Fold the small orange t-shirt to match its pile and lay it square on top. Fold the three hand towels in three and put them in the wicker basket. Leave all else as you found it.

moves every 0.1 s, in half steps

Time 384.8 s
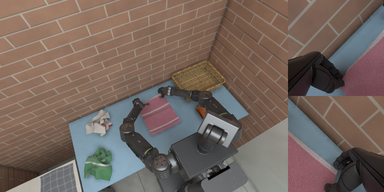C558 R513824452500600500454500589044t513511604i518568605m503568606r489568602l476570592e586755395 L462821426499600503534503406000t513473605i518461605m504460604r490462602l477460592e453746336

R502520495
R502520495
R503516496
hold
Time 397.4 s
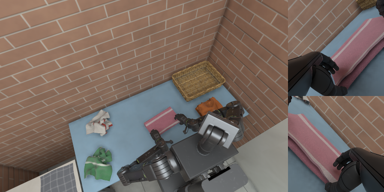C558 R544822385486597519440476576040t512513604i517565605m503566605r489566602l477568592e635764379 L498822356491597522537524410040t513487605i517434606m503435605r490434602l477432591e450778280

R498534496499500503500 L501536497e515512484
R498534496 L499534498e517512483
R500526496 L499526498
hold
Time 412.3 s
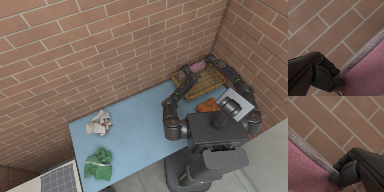C558 R614784513472581551461441571001t513530605i517544606m502543606r490538602l477540591e651750403 L565785491485581557521559422003t516474605i519458606m502458607r489461603l477460592e524767392

R502574490496500497500 L500572491495502498500e510508493
R506566480490500493500 L505566482489500496500e506506495
R510560469485502492500 L511562471482500495500e502502499
R514552458479502488500 L516554459475500494500e501504497
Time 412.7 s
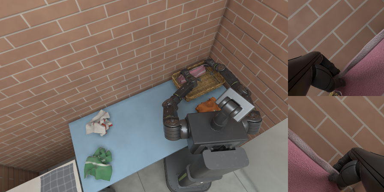C558 R615796510475585546459447575001t513530605i517544606m502543606r490538602l477540591e648754402 L567796488487585551522553418003t516474606i519458606m502458607r489461603l477460592e525768390

R521550450474500486500 L521550450472500493500e504508494
R521550446473500484500 L522550448470500492500e504508494
R521552446474500486500 L521550450472500491500e502502499
R520552449474500486500 L520552453472500493500e502500499
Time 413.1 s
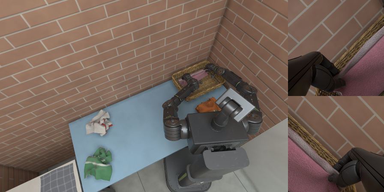C558 R619805501483593533456463581001t513530605i517544606m502542606r490538602l477540591e656750400 L571805479491593536524537410003t516474606i519458605m502459606r490461602l477460592e525770389

R521550450474500488500 L520550453472500493500
R519550451476500487500 L519550451472500493500
R519548451476500487500 L520548453474500492500e504500500
R518546454479500488500 L519546456477500493500e504496503
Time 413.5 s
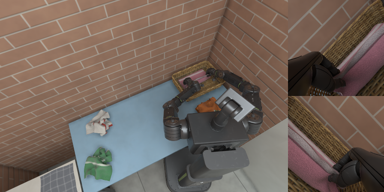C558 R623814493490597520454478586001t513530605i517544606m502542606r490538602l477540591e660748400 L575813471495597522525522406003t516474606i519458605m503459606r490462602l477460592e526771388

R515540457479500488500t503530486 L516542459478500495500e503492505
R512532465482500491500 L513536467480500496500t501466485e502490504
R510524473488500493500 L508526474485500496500e503492505
R505516482491500495500 L504516485e500494504
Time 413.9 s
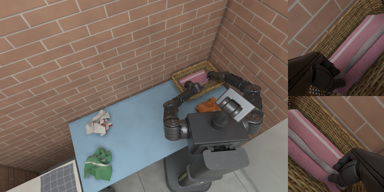C558 R625819488495599511453488587001t513529605i517543606m502542605r490538602l477540591e661747399 L577819466497599512525512404003t516475606i519459605m503459606r490462602l477460592e526770389

Le499496503
hold
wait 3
R496498497 L496500497
hold
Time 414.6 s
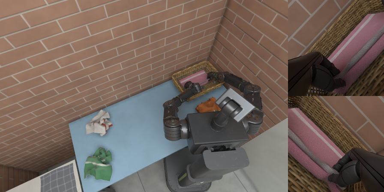C558 R626820487495599509453490588001t513529605i517543606m502542605r490538602l477540591e661747399 L577820465497599511525511404003t515475606i519459605m503459606r490462602l477460592e526770389

hold
hold
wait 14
R500506491499498498500 L499506494496500497500
R501510488496498497500 L501512488492502497500
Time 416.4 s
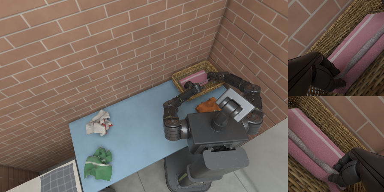C558 R625820487495599509453490587001t513529605i517543606m502542605r490538602l477540591e661747399 L577820465497599510525510404003t515475606i519459605m503459606r490462602l477460592e526770389

R504514485494498496500 L504516485490502498500
R504514485494500496500 L504516485492500497500e504494503
R503512488 L503512488495500498500
R501508493496500497500
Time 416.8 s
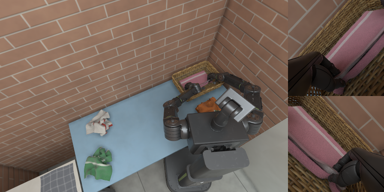C558 R626822485497600506452493587001t513529605i517543606m502541605r490538602l477540591e661747399 L578822463499600506525506403003t515475606i519459605m503459606r490462602l477460592e526770389

hold
hold
hold
R500500496 L498502496t501466485
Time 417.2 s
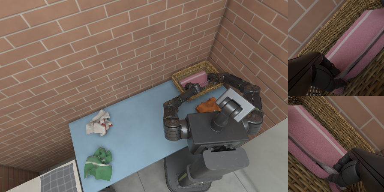C558 R626822484498600505452495587001t513529605i517543606m502541605r490538602l477540591e660748399 L578822462499600505525505403003t515475606i519459605m503459606r490462602l477460592e526770389

R501500493t501521491i500490496m501498498r499505501l499505501 L499502494t500474490i498509496m501503497r499495501l498495501
R503500492t500504497i501507500m500510499r499514501l498513501 L500502491498500501500t498492497i499494500m501490500r499488501l498485502
R502502490t499492499i500514500m500514500r500520500l499518501 L502502490t497505498i500484501m500485500r500481500l499481501
R502500490497500499500t499489500i499515500m501516500r500516499l501517500 L502502490t497508498i499483500m501487499r500486499l501484499
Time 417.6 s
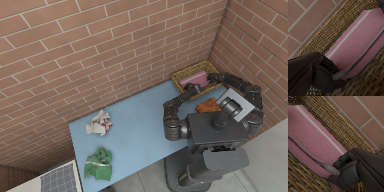C558 R627822483498600505452495587012t513527604i518552606m502552605r489553603l475554593e662747399 L579822461499600504525504403013t514475604i518449606m503448606r489448603l475445593e526770389

R502500490t499487500i499514498m501512500r501509499l502510499 L501500493499500498500t498510499i499484498m501486499r501493499
R502498490t499493500i499506499m501506500r500505500l501505499 L501500493t499505500i499492499m500493500r500494500l501496499
R502498490t500498500i500501499r500502500l501502499 L501500493499498498500i500498500
R500498491 L502500490t500499501i500502501m500501501
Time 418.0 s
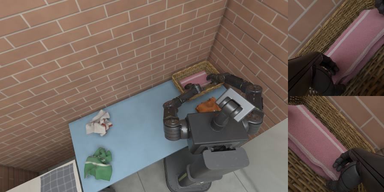C558 R628822482498600504452496587030t512518604i517561605m503560605r489560602l477561592e663746398 L579822460499600504525504403030t512482604i517439605m503439605r489440602l477439592e526771388

R500498491t500501500 L503500492498500501500m500501500l500499500
L501500493
hold
hold
hold
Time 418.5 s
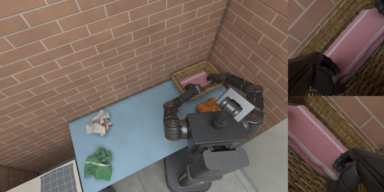C558 R628822482498600504452496587029t513519604i518560605m503560605r489560602l477561591e664746398 L580822459499600503525503403028t512481605i517440606m503440605r489440603l477438592e526771388

R502486490497502499500t500494500i500506500m500506500r500507500l500507500 L501484493t500501500i500499500m500499500r500499500l500499500
R504468485t500492500i500507500m500507500r500508500l500508500 L505466487502498499500
R504448485 L507444488504500498500e480468527
R498436492502500499500m500503500e527454496 L503434492e465420558
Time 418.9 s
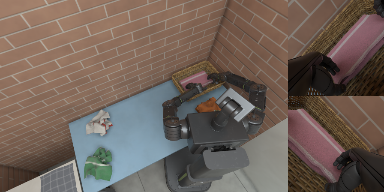C558 R629816480498600503453497588042t512512604i518567605m503567605r489567602l477569591e667743397 L581816458499600504525504403030t512482605i517440606m503439605r489439603l477437592e524770389

R496428497503500501500e523454498 L496430497503500501500e462386573
R487418495503502501500e522450496 L483422501504502503500e457376569
R476410487e524446495 L474412501508506503500e449382552
R456404472500508500500 L456406496512518503500e427388537
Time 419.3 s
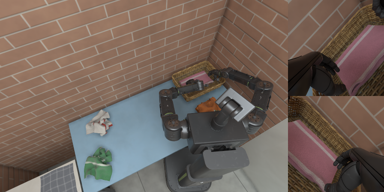C558 R627802479498600504454495588044t512511604i518567605m503567605r489568602l477569591e672734396 L579802459498600509523509403030t512482605i517440606m503439605r489439603l477437592e517752400

R430408455497512499500 L436408490517530503500e400400518
R414428443497516499500 L422428488519536502500e384426497
R405452439497516499500 L416452486519538502500e382452480
R407476438497518499500 L418476485518536500500e390474468
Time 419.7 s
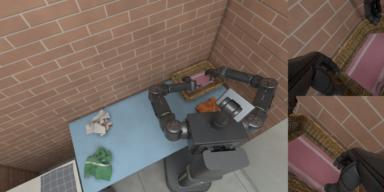C558 R613791471499600504462496592044t512511604i518567605m503567605r489568602l477569591e673726396 L566790457500598521502521402030t512482605i517440606m503439605r489439603l477437592e499738401

R409490439497518499500 L423492486518536500500e395484459
R413498437496518500500 L423500487515534499500e401488454
R411502433496518500500 L423502486514534498500e405488448
R410502430497520499500 L421504486512532497500
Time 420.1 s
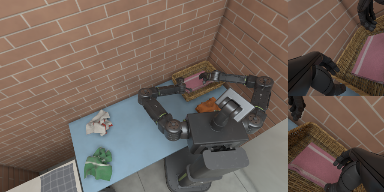C558 R598790460500600502472498596044t512511604i518567605m503567605r489568602l477569591e669727399 L554790456505595529483530406030t512482605i517440606m503439605r489439603l477437592e481736394

R408502426497522499500 L420504485512532497500
R405504425497522499500 L420506485512532497500
R404506423498522501500 L417506484512532497500
R403506420498522501500e414498538 L417508484511532495500
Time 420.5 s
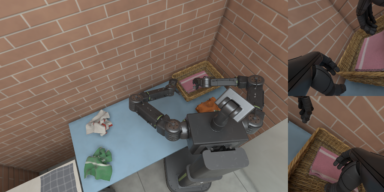C558 R581790448500600501485499599044t512511604i518567605m503567605r489568602l477569591e659729405 L540790454513593534466537413030t512482605i517440606m503439605r489439603l477437592e467735382

R403508415498524501500e395474540 L415510484509532496500
R406508418499524498500e384452539 L420510485507530497500
R413508424499522498500e378450531 L424510485505528497500
R428508436499518498500e397460520 L438510485505524496500
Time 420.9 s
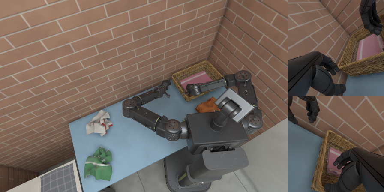C558 R565791434500600500499500600044t512511604i518567605m503567605r489568602l477569591e640724411 L527792452521591535452541422030t512482605i517440606m503439605r489439603l477437592e457733371

R445506449497516499500e414466510 L453506489503518496500
R467506467e443476505 L472506491
Re470484501
L498502496500502500500
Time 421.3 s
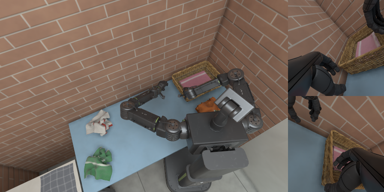C558 R559792429501600499505501600044t512511604i518567605m503567605r489568602l477569591e629720412 L521792451525591535448543426030t512482605i517440606m503439605r489439603l477437592e455732367

hold
R501500497
hold
hold
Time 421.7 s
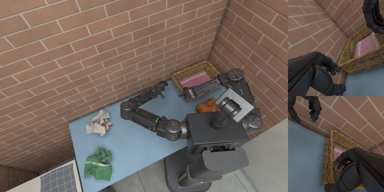C558 R559792429501600499505501600044t512511604i518567605m503567605r489568602l477569591e628720412 L521792451525590535448543426030t512482605i517440606m503439605r489439603l477437592e454732367

L502502499
R505502497 L506502499
R506504499
hold
R504502498
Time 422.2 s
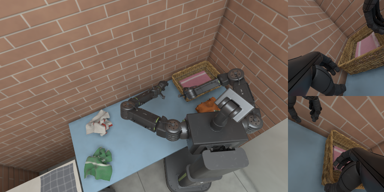C558 R560792429500600499505501600044t512511604i518567605m503567605r489568602l477569591e629720412 L522792451525591534448543426030t512482605i517440606m503439605r489439603l477437592e455732367

hold
hold
B499501501
B497505503
B493511508
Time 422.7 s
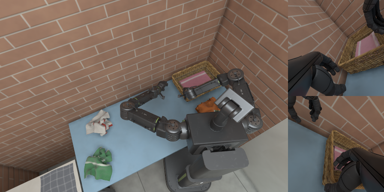C558 R558792428500600499504501600044t512511604i518567605m503567605r489568602l477569591e628720412 L520792450524591534448542426030t512482605i517440606m503439605r489439603l477437592e454732366

B489517513
B485524518
B480530522
B476536526
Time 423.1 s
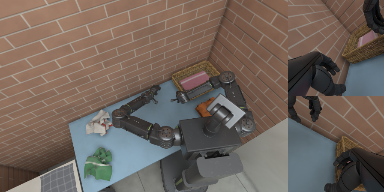C558 R541792419500600499498501600044t512511604i518567605m503567605r489568602l477569591e614720408 L502792438523591536453542423030t512482605i517440606m503439605r489439603l477437592e442732353

B473541530
B470546533
B467549536
B464553539
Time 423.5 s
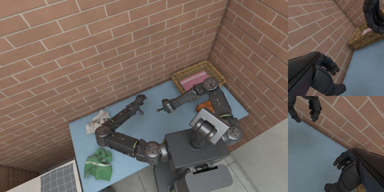C558 R512792401501600499488501599044t512511604i518567605m503567605r489568602l477569591e587720397 L471792416519591538461542418030t512482605i517440606m503439605r489439603l477437592e421732326

B462556542
B460558543
B459559544
B459560545
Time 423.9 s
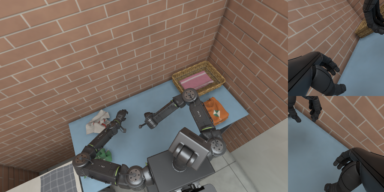C558 R478792373501600499476501597044t512511604i518567605m503567605r489568602l477569591e553720379 L436792382514590540471543414030t512482605i517440606m503439605r489439603l477437592e398732288

B459561545
B459560544
B460559543
B461557542
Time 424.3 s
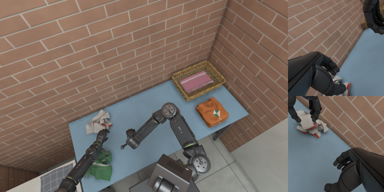C558 R448792340501600499463501593044t512511604i518567605m503567605r489568602l477569591e521720356 L404792344509590542483543411030t512482605i517440606m503439605r489439603l477437592e379732246

B463554541
B465551538
B469547535
B472542531
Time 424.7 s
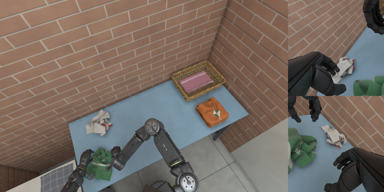C558 R426792310501600500453501588044t512511604i518567605m503567605r489568602l477569591e496720334 L382792309504590543493543410030t512482605i517440606m503439605r489439603l477437592e368732208

B475537528
B479532523
B483526519
B487520515
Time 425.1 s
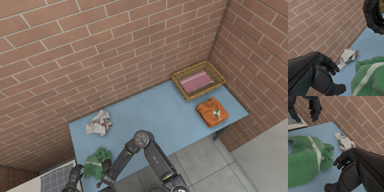C558 R414792291501600500447501585044t512511604i518567605m503567605r489568602l477569591e482720318 L371792287501590543499543410030t512482605i517440606m503439605r489439603l477437592e363732183

B491514510
B496507505
hold
hold
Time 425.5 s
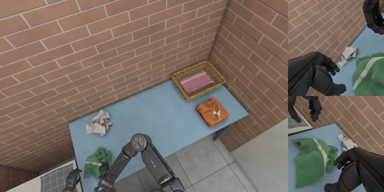C558 R412792287501600500446501584044t512511604i518567605m503567605r489568602l477569591e478720313 L369792283501591543500543409030t512482605i517440606m503439605r489439603l477437592e361732177

hold
hold
hold
hold
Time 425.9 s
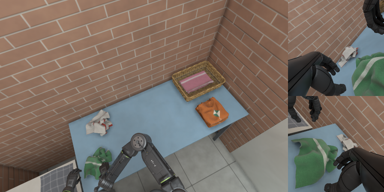C558 R412792287501600500446501584044t512511604i518567605m503567605r489568602l477569591e478720313 L369792283501590543500543410030t512482605i517440606m503439605r489439603l477437592e362732176

hold
hold
hold
hold
R502504499 L502504499m500501500r500501500
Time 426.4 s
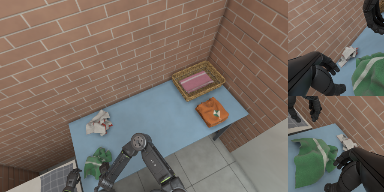C558 R412792287501600500446501584044t512511604i518567605m503567605r489568602l477569591e478720313 L369792283501591543500543409030t512482605i517440606m503439605r489439603l477437592e362732176

R498518496500506500500e488496493 L502516499504498500500t500505500i500495500m500495500r500495500l500495500
R494536496500514500500e471496480 L499532498512494501500t500506500i500494500m500494500r500494500l500494500
R486560493501522502500e450500464 L496554497519492502500
R481580491501528502500e439514454 L493574494525488502500
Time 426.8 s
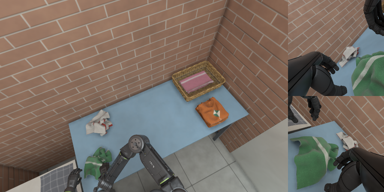C558 R411797287501600499452501588044t512511604i518567605m503567605r489568602l477569591e474720310 L368797284499588547502547412040t512487605i517434606m503434605r489434603l476432592e363740174

R479590492501528502500e441534450 L493588494526488503500e540602472
R479592492501528502500e459566460 L493596494526488503500e588660472
R482586495501524502500e479590470 L498594501524490504500
R489580494501522502500e490592474 L498600496521490501500
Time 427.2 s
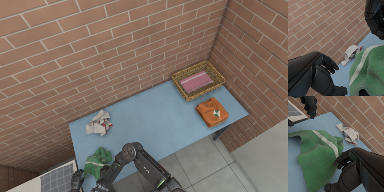C558 R406813286500600500467501594044t512511604i518567605m503567605r489568602l477569591e466730303 L368810285496581559505559419041t512488605i517434606m503433605r489433603l476431592e375764170

R494564496501516502500e494572478 L494582492514490502500e595610500
R496548495501510502500e492550479 L497562495510492502500
R497528499e497528488 L500536500
R500514500 L503518501
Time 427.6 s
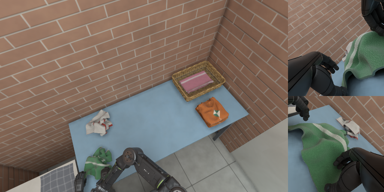C558 R405822285500600500474500597044t512511604i518567605m503567605r489568602l477569591e465740300 L366822284493577564509564424041t512488605i517434606m503433605r489433603l476431592e388780170

R502506499500502500500
hold
hold
hold
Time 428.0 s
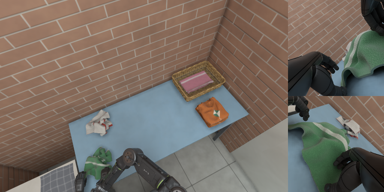C558 R405822285500600500475500597044t512511604i518567605m503567605r489568602l477569591e465741299 L366822284492576564509564424041t512488605i517434606m503433605r489433603l476431592e389781171

hold
R503508501 L509504509500494500500
R502514504e504514500 L513508518500488500500
R502520504e506520499 L511510524500488500500
R504520503e509522500 L503508525
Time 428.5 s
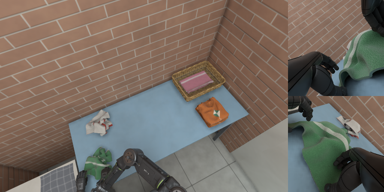C558 R405824285500600500475500597044t512511604i518567605m503567605r489568602l477569591e466743299 L367823286489576564513564425041t512488605i517434606m503433605r489433603l476431592e392783172

R503516501501500502500 L492504526500496500500
R502514499 L487502524
L491500518
Ri500500501 L495500509
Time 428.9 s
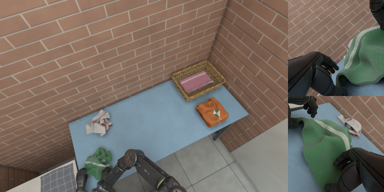C558 R405826285500600500475500597044t512511604i518567605m503567605r489568602l477569591e466745299 L366824290489577563514564425041t512488605i517434606m503433605r489433603l476431592e391783177

hold
hold
R503504501 L502500504493498499500
L500500504483498497500
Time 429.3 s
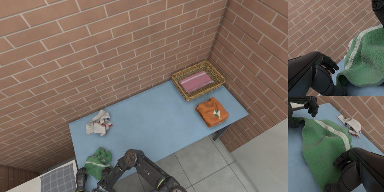C558 R405826285500600501475499597044t512511604i518567606m503567605r489568602l477569591e466745299 L365823291488577563514564424041t512488605i517434606m503433605r489433603l476431592e391783177

R503506501i500501500 L499500507473496495500
L496504506463494493500
R503506501497500499500m500501500 L494506505456492492500
R503506501 L493508503454492491500
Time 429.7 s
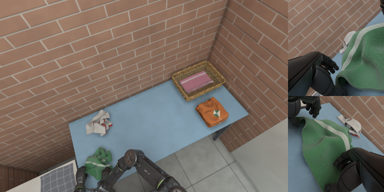C558 R405826285500600500475499597044t512511604i517567606m503567605r489568602l477569591e466746299 L365824292490587548519549415042t512488605i517434606m503433605r489433603l476431592e377769183

L492510502451494490500
R502508499 L492510502453496489500e448384586
L493510503455498488500e464392592
L493508503458498491500
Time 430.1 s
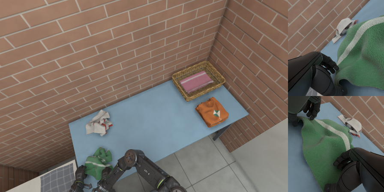C558 R405827285500600500475500597044t512511604i517568605m503568605r489568602l477569591e466746298 L364826292495597522524523406042t512488605i517434606m503433605r489433603l476431592e368752196

Ri501501500 L497508504465498492500
L499504503475500494500
L501502502485500496500
Rm501501501
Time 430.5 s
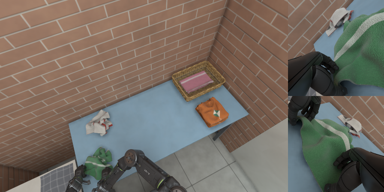C558 R405827285500600500475500597044t512511604i518567605m503568605r489568602l477569591e466746298 L363827292498600506525507403042t512488605i517434606m503433605r489433603l476431592e367742206

hold
hold
hold
L503504501
L503506501
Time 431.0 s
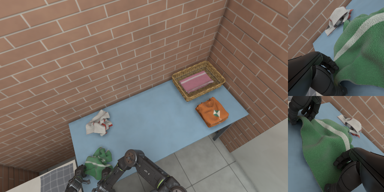C558 R405827285500600500475500597044t512511604i518568605m504568606r489568602l477569591e466746298 L363827292499600505525505403042t512488605i517434606m503433605r489433603l476431592e367741206

Rm499500500 L503508501
L503508501
L503508501
R503506501 L503508501
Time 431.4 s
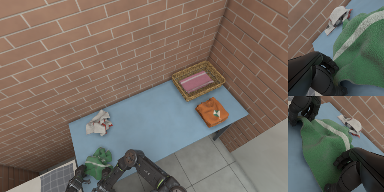C558 R405827285500600500475500597044t512511604i518568605m503568605r489568602l477569591e466746298 L363828292499600505525505403041t512488605i517434606m503433605r489433603l476431592e367742207

L502510499
hold
R502506499 Li501499500
hold
Rm501501500
Lt500501499
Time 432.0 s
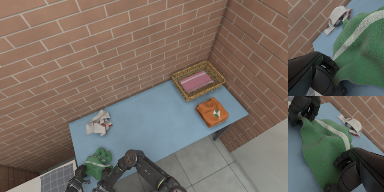C558 R405827285500600500475500597045t512511604i518568605m504568605r489568602l477569591e466746298 L363828292499600505525505403042t512488605i518434605m503433605r489433603l476431592e367742207

hold
hold
R503506501t500505500i500495500m500495500r500495500l500494500 Lt500495500i500505500m500505500r500505500l500504500
L503508501503500501500
R501506502t500505500m500495500r500495500l500494500 L503508501505500502500i500505500m500505500r500506500l500504500
